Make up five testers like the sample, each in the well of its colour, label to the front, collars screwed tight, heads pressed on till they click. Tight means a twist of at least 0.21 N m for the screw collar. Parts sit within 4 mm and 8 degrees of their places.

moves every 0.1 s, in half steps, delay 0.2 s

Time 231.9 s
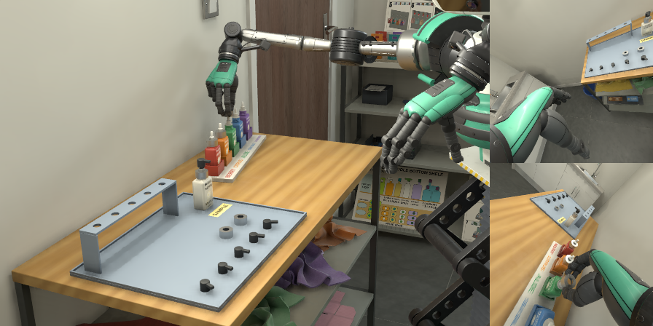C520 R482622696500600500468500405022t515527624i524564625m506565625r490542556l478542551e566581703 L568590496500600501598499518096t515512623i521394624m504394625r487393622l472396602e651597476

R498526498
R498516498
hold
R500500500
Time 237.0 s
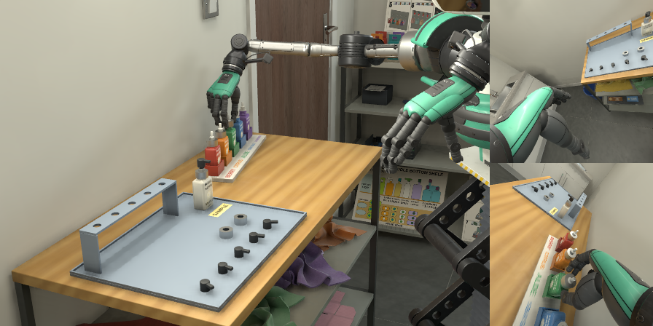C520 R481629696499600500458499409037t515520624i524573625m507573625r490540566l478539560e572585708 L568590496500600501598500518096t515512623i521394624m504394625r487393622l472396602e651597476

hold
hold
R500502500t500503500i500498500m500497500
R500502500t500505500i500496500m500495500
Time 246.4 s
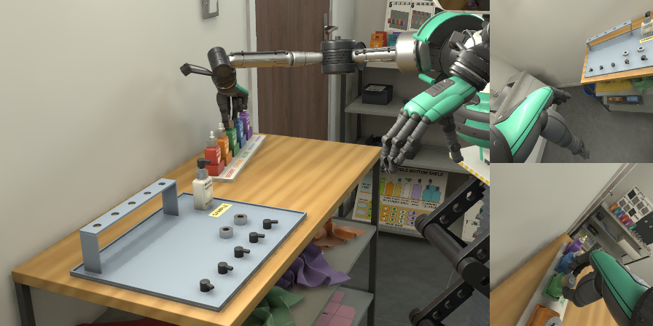C520 R482630696500600500526500597022t515528624i525565625m507565625r490543556l478542551e558585691 L568590496500600501598499518096t515512623i521394624m504394625r487393622l472396602e651597476

R502500502500424500500t500498500i500502500m500503500
R502500502500402500500t500494500i500506500m500507500r500499501l500499501e566490583
R502500500498390500500i499506500m500507500r500499502l500499504
R502500498498386500500i499504500m500504500r500498506l500499503
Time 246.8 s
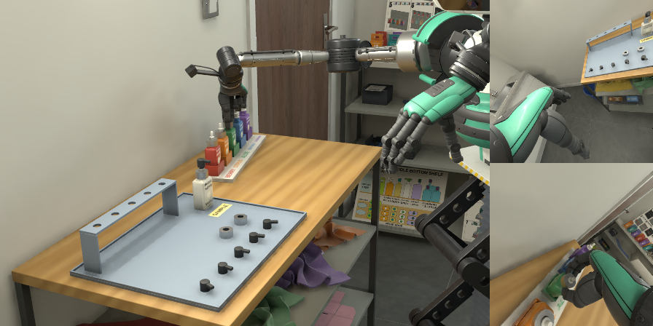C520 R481630696500600500493500600027t515525624i525568625m507567626r490543556l478542551e564586699 L568590496500600501598499518096t515512623i521394624m504394625r487393622l472396602e651597476

R502500498498386500500t500499500r500499504l501499506
R500498500498388500500r500497504l501499504
R500498502498394500500r500498503l501499504
R500498502498398502500r500499503l500500502
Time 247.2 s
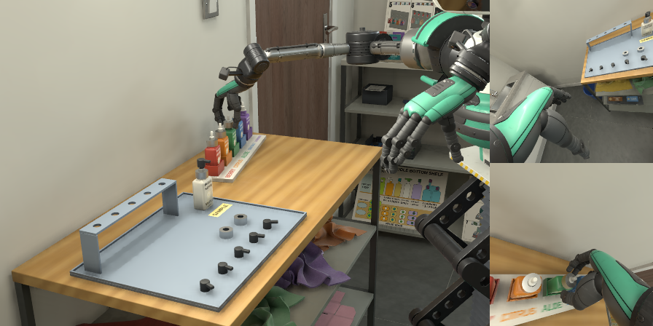C520 R482631696501600501422500563038t515520624i524573626m507574626r490541561l478540555e580583715 L568590496500600501598499518096t515512623i521394624m504394625r487393622l472396602e651597476

R500498502498404502500
R500498502498408502500r500500502l500500501
R498500502498408502500r500501502
R498500502498406500500e462508477
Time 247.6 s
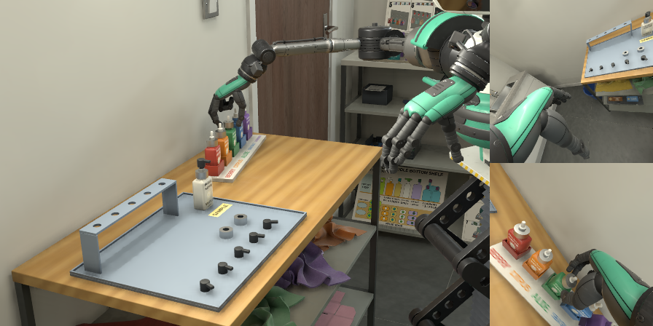C520 R482630696501600501400501492038t515520624i524573626m507573626r490539564l479539559e587582720 L568590496500600501598499518096t515512623i521394624m504394625r487393622l472396602e651597476

R500500502498406500500
R498498500498410500500
R498500500498414500500
R498498500500424500500
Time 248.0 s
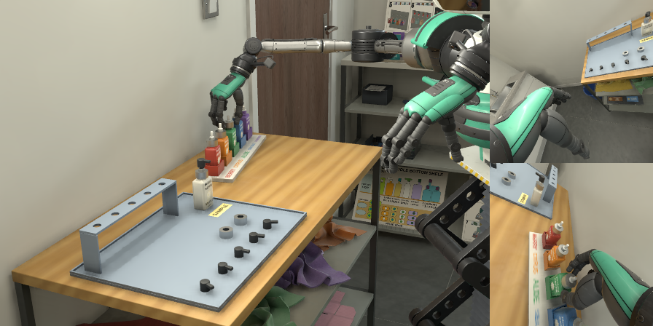C520 R482630696500600501428501431038t515520624i524573626m507573626r490540566l479539560e580583715 L568590496500600501598500518096t515512623i521394624m504394625r487393622l472396602e651597476

R500498498500454500500
hold
hold
hold
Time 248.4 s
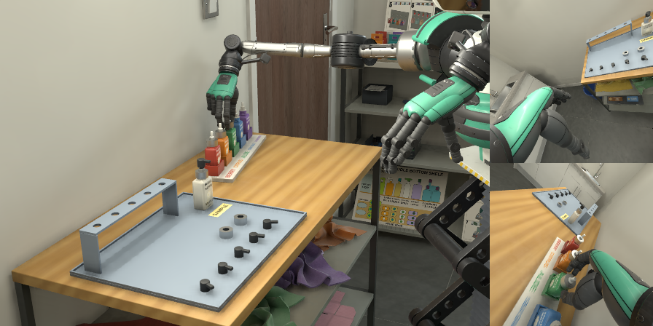C520 R481630696499600499471499404038t515520624i524573626m507573626r490540566l479539560e566584702 L568590496500600501598499518096t515512623i521394624m504394625r487393622l472396602e651597476

hold
Ri500499500m500499500
R500500500t500505500i500494500m500494500
R500502500
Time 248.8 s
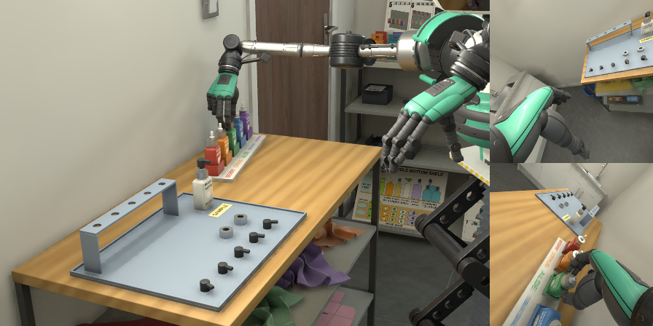C520 R482630696499600500471500404038t515520624i524573626m507573626r490540566l479539560e566584702 L568590496500600501598500518096t515512623i521394624m504394625r487393622l472396602e651597476

Ri500494500m500494500
Rt500504500i500494500m500494500
R500498500t500504500i500494500m500494500
Rt500499500i500499500m500494500
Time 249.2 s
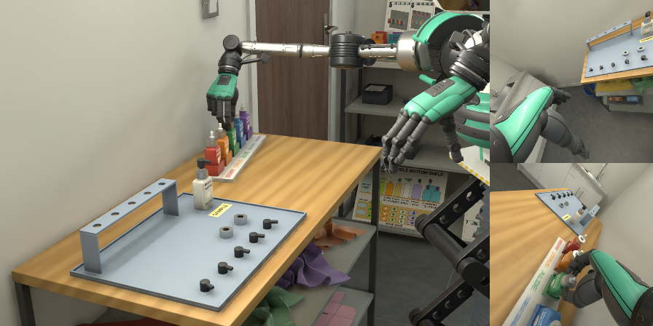C520 R481631696500600500471500404027t515525624i524567626m507568626r490540566l479539560e565584701 L568590496500600501598499518096t515512623i521394624m504394625r487393622l472396602e651597476

Rt500505499i499497499m500498499
R502500500500504500500t501511497i499496498m500497497r500500497l500500497
R502500502500526500500t501515496i499494498m499497497l501500497
R500498502500554500500t501511497i500495498r500500497
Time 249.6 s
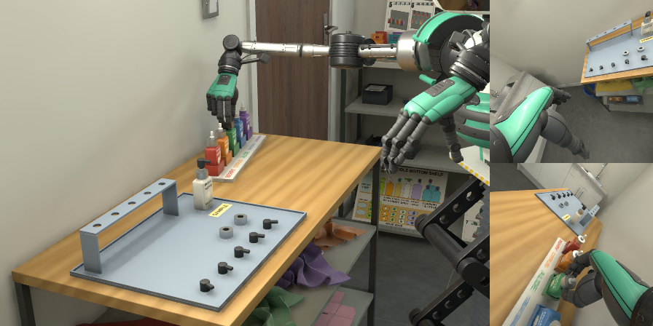C520 R481630696500600500471500404025t515524625i524564626m507563626r490540566l479539560e565584701 L568590496500600501598499518096t515512623i521394624m504394625r487393622l472396602e651597476

R502498500500580500500t501511498i499493499m499494499r500500497l501501498e582494572
R502498500500596502500t502512497i499492498m500493498r500500497l501500498
R502498498500598502500t502514497i499491498m500492498l500500498
R502500498500594502500m500493497r500500497l500500498
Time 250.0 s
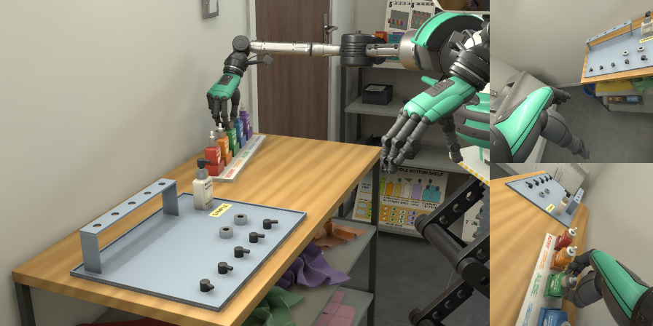C520 R481631696500600501440501420023t514527624i524565625m506565625r490540562l479540557e576584712 L568590496500600501598499518096t515512623i521394624m504394625r487393622l472396602e651597476

R500500498500592502500t503514496l500500498
R500498498500590502500
R500498498500590502500r500501498l500501498
R500498498500598500500
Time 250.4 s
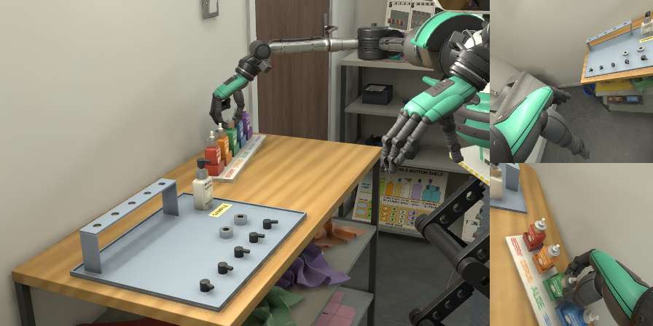C520 R482631696501600500403501477022t514526624i525564625m506564625r490540559l479540554e587581719 L568590496500600501598499518096t515512623i521394624m504394625r487393622l472396602e651597476

R498500498502608500500e454506473
R498498500502612500500i498492498m500494498r499501499l500501499
R498498500502614500500
R498498500502614500500
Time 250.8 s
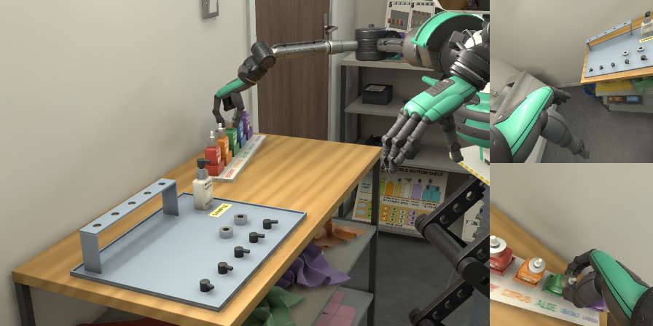C520 R482631696500600499412501547022t515526624i525564626m506563625r491541557l479541552e583582717 L568590497500600501598499518096t515512623i521394624m504394625r487393622l472396602e651597476

R498498498502614498500r500501499e417510420
R500498498502612498500
R500496498502608498500
R500498498502572498500
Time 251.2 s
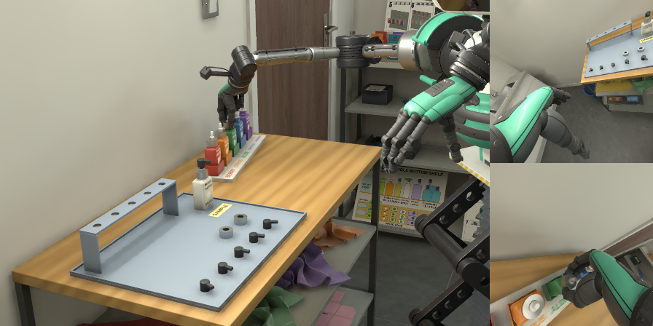C520 R481631696500600499474501597022t515527624i524564626m506564625r490542557l478542551e568585704 L568590496500600501598499518096t515512623i521394624m504394625r487393622l472396602e651597476

R503498496502530498500
hold
R502498500500500500500
hold
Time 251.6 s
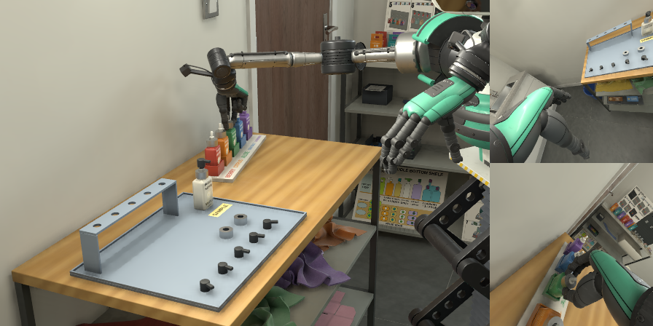C520 R481631696500600500526500597022t515527624i524564626m506564625r490542556l478542551e558586691 L568590496500600501598499518096t515512623i521394624m504394625r487393622l472396602e651597476

Rt503512498i499493498m500495498r500501500
Rt501504499i499497499m500498499
R500498500500496500500t500499500i500501500m500501500r500499500
R500498500500478500500t500499500r500499500
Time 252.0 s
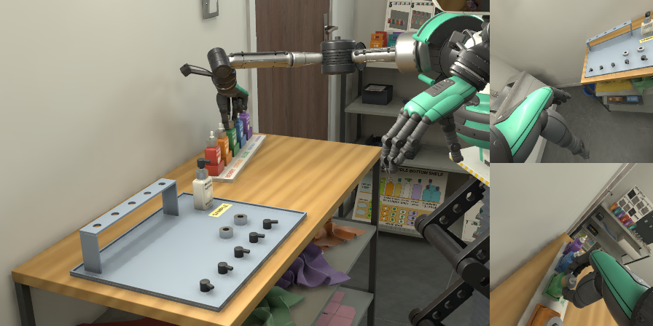C520 R482631696500600500526500597022t515527624i524564626m506564625r490542556l478542551e558586691 L568590496500600501598499518096t515512623i521394624m504394625r487393622l472396602e651597476

R500498500500456500500t500499500i500502500m500502500
R502498500500426500500t500498500i500502500m500503500e546492568
R502500500498402500500t500495500i500506500m500506500r500500501l500500501
R502500500498390500500i500507500m500507500r500500503l500499501
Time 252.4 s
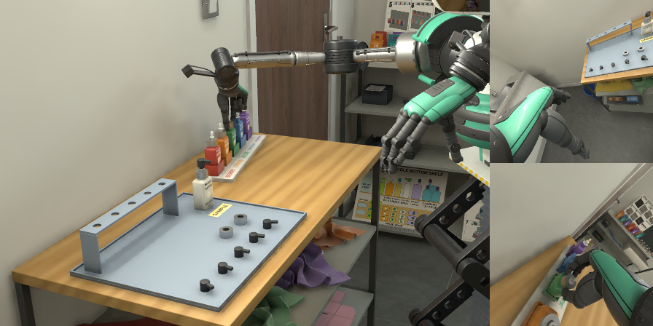C520 R481631696500600500510500599026t515524624i524566626m506565625r490542556l478542551e561586695 L568590496500600501598499518096t515512623i521394624m504394625r487393622l472396602e651597476

R502500500498388500500t500498500r500499504l501498505
R500498500498388500500r500499507l500499503
R500500500498388500500
R500498500498392502500r500499504l500500502
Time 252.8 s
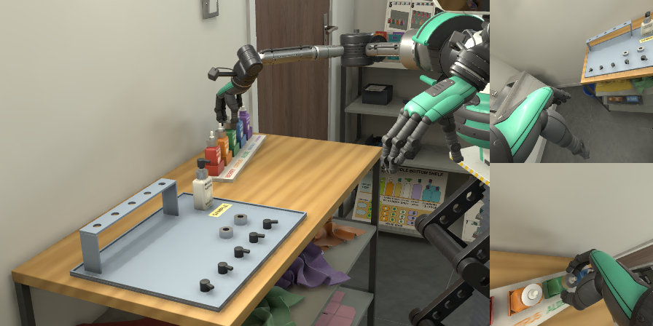C520 R482631696501600500438500579037t515520624i524573626m506572625r490541559l478540553e575584711 L568590496500600501598499518096t515512623i521394624m504394625r487393622l472396602e651597476

R500498502498398502500r500500502
R499498504498404502500r500500502
R499498504498408502500l500500502e504494503
R498498502498408502500
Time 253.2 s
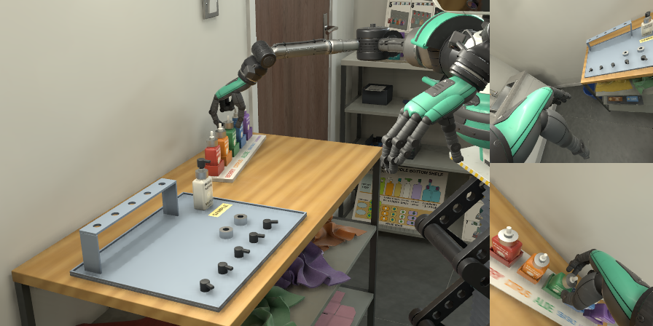C520 R482631695501600501401501512037t515521624i524573626m506573625r490540565l478540556e586582719 L568590496500600501598499518096t515512623i521394624m504394625r487393622l472396602e651597476

R498496502498408502500l500500502
R498500502498408500500
R498500502498412500500
R498500500498416500500l501499501
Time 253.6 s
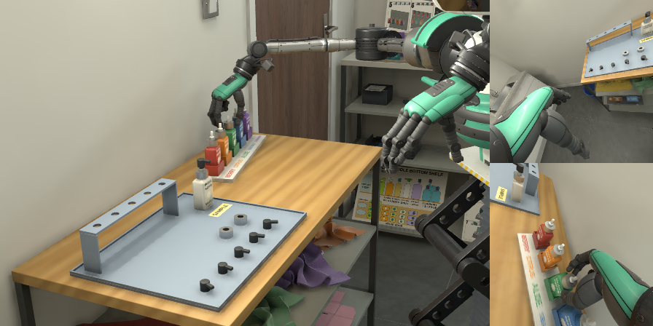C520 R482631696500600501416501446037t515521624i524573626m506573625r490540566l478540558e584582718 L568590496500600501598500518096t515512623i521394624m504394625r487393622l472396602e651597476

R500500500500422500500
R500498498500448500500
R500498498500478498500
hold
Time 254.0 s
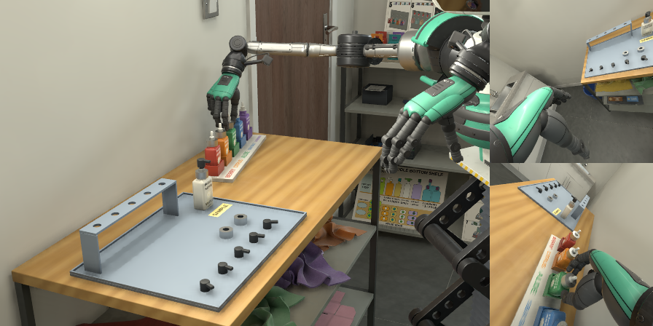C520 R481631696499600500462499407037t515521624i524573626m506573625r490540566l479539560e569585705 L568590496500600501598500518096t515512623i521394624m504394625r487393622l472396602e651597476

hold
R502498500t500501500i500496500m500498500
R502498500t500505500i500493500m500495500
Rm500495500
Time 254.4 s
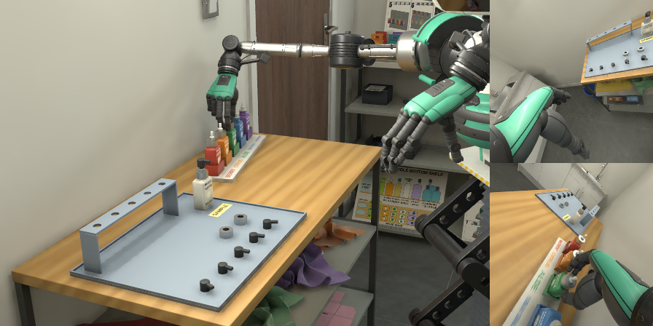C520 R481631696500600500471500404037t515521624i524573626m506573625r490540566l479539560e565584701 L568590496500600501598500518096t515512623i521394624m504394625r487393622l472396602e651597476

Rt500504500i500493500m500495500
Rt500504500i500493500m500495500
Rt500504500i500495499m500495500
Rt500499500i499499499m500494500
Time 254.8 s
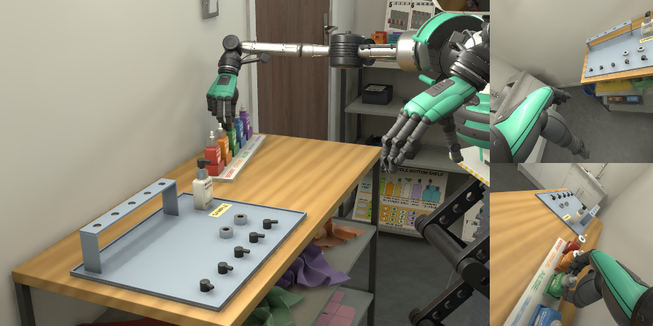C520 R482631696500600500471500404027t515525624i524566626m506568625r490540566l479539560e565584701 L568590496500600501598499518096t515512623i521394624m504394625r487393622l472396602e651597476

R500500502500504500500t500504499i499495499m500498499
R500500502502526500500t501510497i499493498m500497498r500500498l500501498
R500500502502554500500t501513497r500500497l501500497e564502563
R502500500500580502500t502513497i499494498m500496498
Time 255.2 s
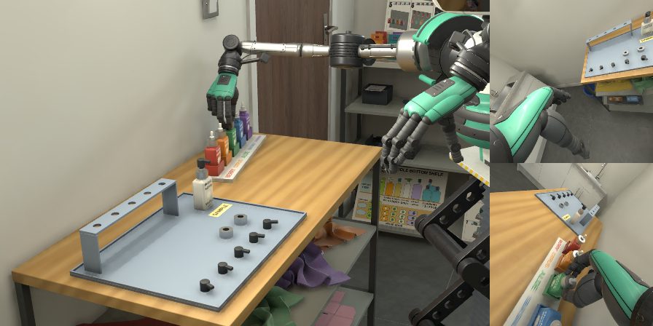C520 R482630696500600500470500404025t515524625i524564626m506564626r490540566l479539560e565584702 L568590496500600501598499518096t515512623i521394624m504394625r487393622l472396602e651597476

R502500500500596502500t503514497i498493498m499494498r500500497l501500497
R502500498500598502500t503515497i498492498r500500497
R500500498499594504500m499493498l500500498
R500500498499592504500r500500497l500500498
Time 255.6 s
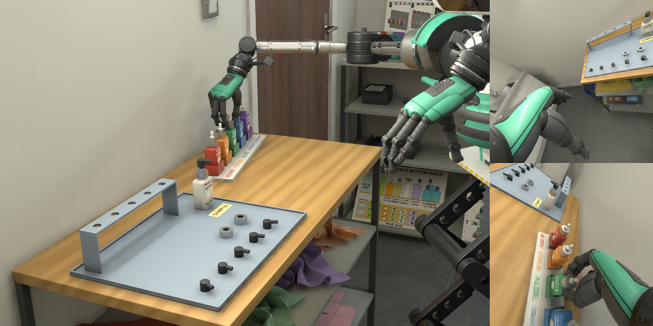C520 R482631696501600501426501432022t514526624i524563625m507565625r490540563l480539557e580583715 L568590496500600501598499518096t515512623i521394624m504394625r487393622l472396602e651597476

R500500498500590502500t503514496m500493497l500500498
R500500498498590500500
R500500500500598500500r499501497l500501498e478498488
R500500500500606500500
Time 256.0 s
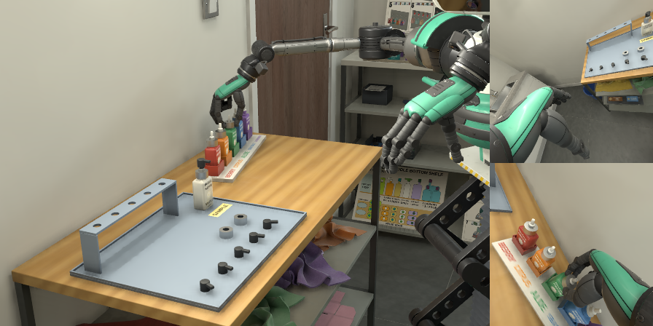C520 R482631696500600501400500494022t514527624i524563626m506565625r491540560l479539554e588581720 L568590496500600501598499518096t515512623i521394624m504394625r487393622l472396602e651597476

R498500500502612500500
R498500500502614500500
R498500500502614500500r500502499l500501499
R500500500500612498500e419508422
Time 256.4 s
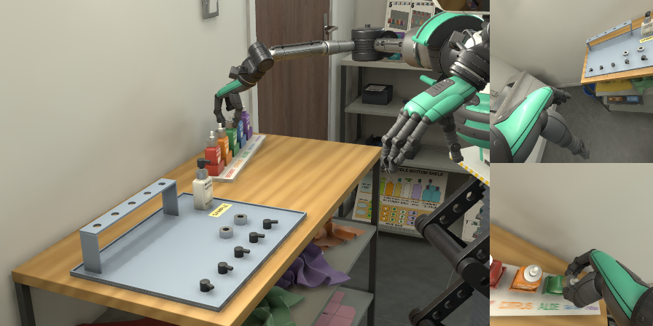C520 R482631696500600499423500564022t514527624i524563626m506565625r490541557l479540552e580582715 L568590496500600501598500518096t515512623i521394624m504394625r487393622l472396602e651597476

R500498498500612498500
R500498498500608498500
R503500496500572498500
hold
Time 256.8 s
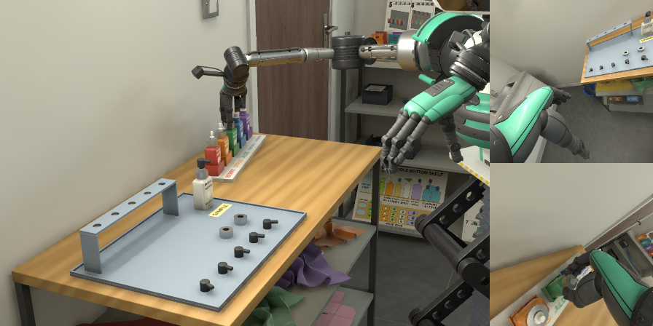C520 R481631696499600499494501600022t514527624i524563626m506565625r490542556l478541551e564585700 L568590496500600501598500518096t515512623i521394624m504394625r487393622l472396602e651597476

R504498501502506498500
hold
R500498498500500500500
Rt503511497i499493498m500494498
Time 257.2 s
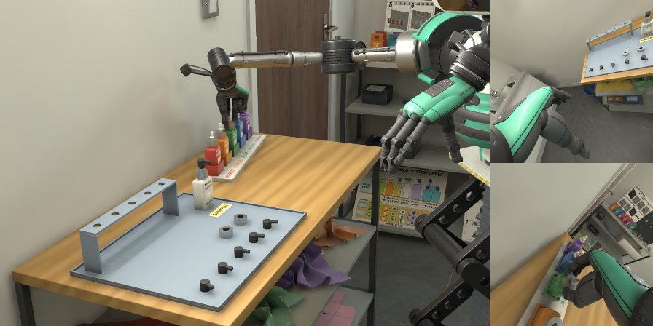C520 R482631696500600500526500596022t514527624i524563626m506565625r490543556l478541551e558585691 L568590496500600501598499518096t515512623i521394624m504394625r487393622l472396602e651597476

R500500500500498500500t501504499i500497499m500498499
R502500500500496500500t500499500i500501500m500501500
R502498500500478500500
R500498500500456500500t500499500i499502500m500502500
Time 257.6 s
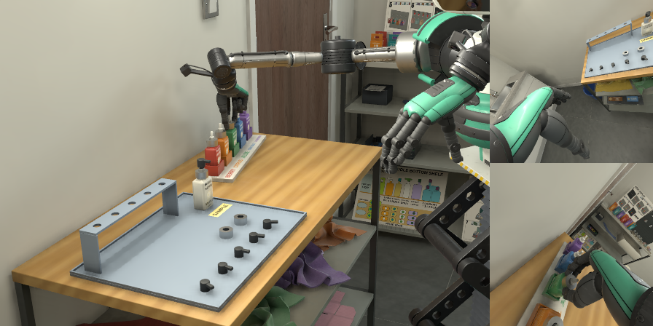C520 R482631696500600500526500597022t514526624i524563626m506565625r490543556l478541551e558585691 L568590496500600501598499518096t515512623i521394624m504394625r487393622l472396602e651597476

R500500502498426500500t500498500i500502500m500503500
R500500500498402500500t500495500i500506500m500505500r500500501l500500501e564488581
R502500500500390500500t500494500i500510499m500506500r500500503l500500503
R502498498500388500500t500497500i500507499m500504500r500499503l500499503
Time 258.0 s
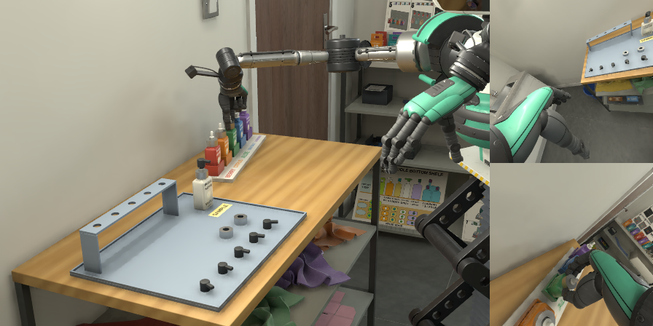C520 R481631696500600500495500600027t514524624i524565626m506567625r490543556l478541551e564586699 L568590496500600501598499518096t515512623i521394624m504394625r487393622l472396602e651597476

R502500498498386500500r500498507l501498506
R500498500498386500500t501501500l500499503
R500498502498392500500i500499500r500500504l500500503
R500498500498398502500r500500502l500500502
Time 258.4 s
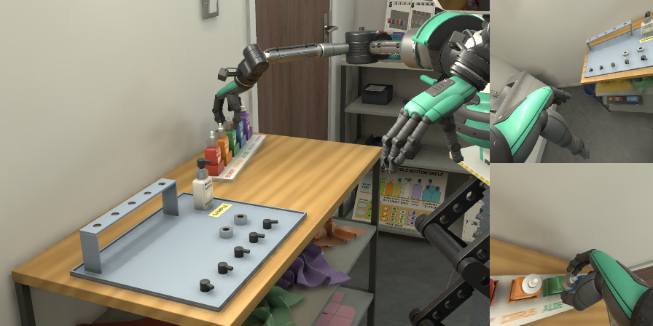C520 R482631696501600501424500564038t514520624i524574625m506573625r490541560l478540555e579583714 L568590496500600501598499518096t515512623i521394624m504394625r487393622l472396602e651597476

R500498502498404502500r500500502
R499498504498408502500
R498498502498410502500l501500501
R498500502498408500500e465506479
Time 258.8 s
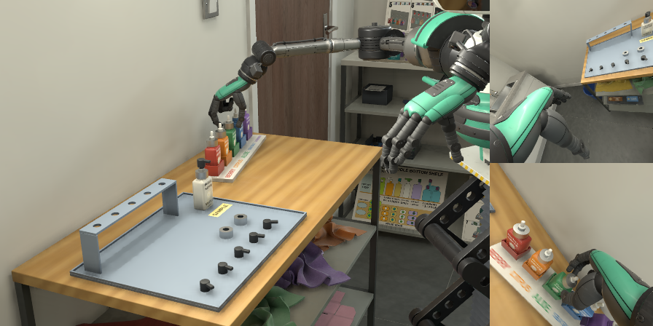C520 R482631695501600501400501494037t515520624i524573625m506573625r490541565l478540558e587581720 L568590496500600501598499518096t515512623i521394624m504394625r487393622l472396602e651597476

R498498502498406500500
R498496500498410500500l500499501
R498500500498416500500
R500500500500422500500
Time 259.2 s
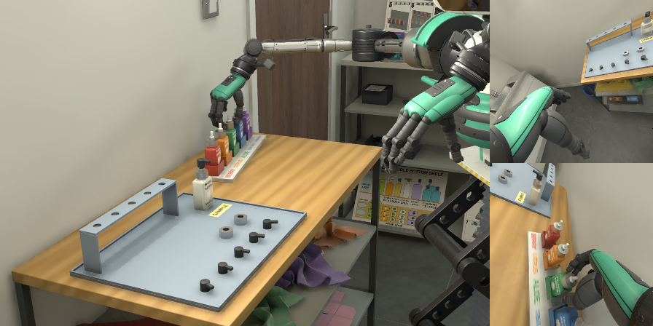C520 R482631696500600501426501433037t515520624i524573625m506573625r490541566l479540559e581583715 L568590496500600501598499518096t515512623i521394624m504394625r487393622l472396602e651597476

R502500498500448500500
hold
hold
hold
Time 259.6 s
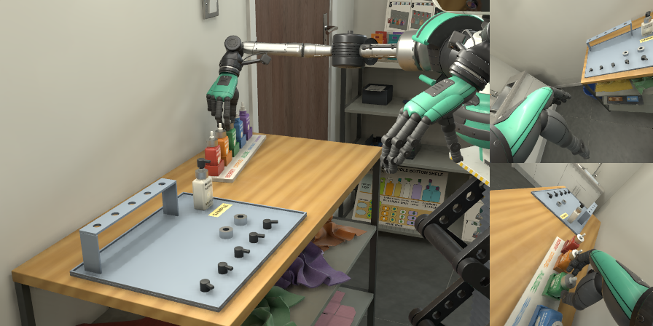C520 R481631696499600499470499405037t515521624i524573625m506573625r490541566l479539560e566584703 L568590496500600501598499518096t515512623i521394624m504394625r487393622l472396602e651597476

R500500500
Rt500502500i500499500m500498500
R498500500t500504500i500496500m500495500
Rt500504500m500495500
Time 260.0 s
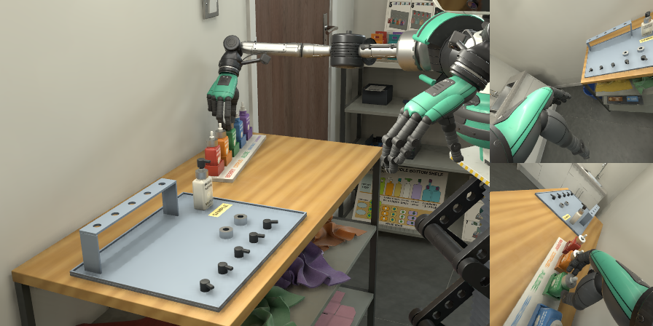C520 R482631696500600500471500404037t515520624i524573625m506573625r490541566l479539560e566584702 L568590496500600501598500518096t515512623i521394624m504394625r487393622l472396602e651597476

Rt500504500i500496500m500495500
Rt500503500i500496500m500495500
Rt500503500i500496500m500495500
Rt500504500i500496500m500499500
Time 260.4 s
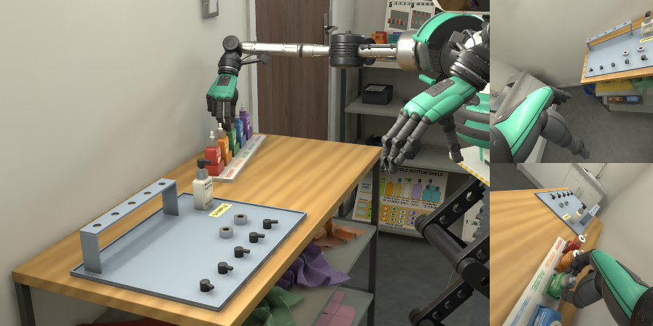C520 R481631696500600500471500404028t515525624i524569625m506568625r490541566l479539560e565584702 L568590496500600501598499518096t515512623i521394624m504394625r487393622l472396602e651597476

Rt500499500i500496500
R500500500500502500500i500498500
R500500500500522500500t500505499m500495499l500500499
R500500500500550500500t501512497i499498499m500494498r500500497l501500497
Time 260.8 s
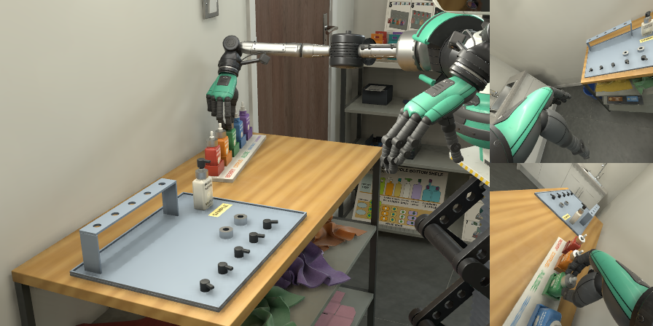C520 R481631696500600500471500404025t515525625i524565625m506566626r490541566l479539560e565584702 L568590496500600501598499518096t515512623i521394624m504394625r487393622l472396602e651597476

R502500502500578500500t501511498
R502500500500596502500t501511498i499497499m500494498r500500497l501501497e585486569
R502500498500598502500t501511498i499495499r500500497l501501497
R502500498500594502500t502513497i499494498m499492497
